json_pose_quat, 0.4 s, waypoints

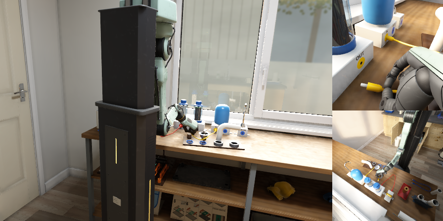R 643 72 11, 42 22 -88, 41 -91 -3, 0, tips 22 46 130, 26 63 132, 8 54 75, -14 52 67. Base. Camera -767 -609 542, 82 53 -23, 55 -84 4
{"arm": {"position": [0.643, 0.072, 0.011], "rotation": [0.064, -0.949, -0.200, -0.234], "gripper": 0.000, "thumb": [0.022, 0.046, 0.130], "index": [0.026, 0.063, 0.132], "middle": [0.008, 0.054, 0.075], "ring": [-0.014, 0.052, 0.067]}, "base": [0.000, 0.000, 0.000]}

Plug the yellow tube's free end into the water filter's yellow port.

{"arm": {"position": [0.657, 0.057, 0.024], "rotation": [0.046, -0.982, -0.090, -0.161], "thumb": [0.026, 0.071, 0.113], "index": [0.030, 0.041, 0.114]}}
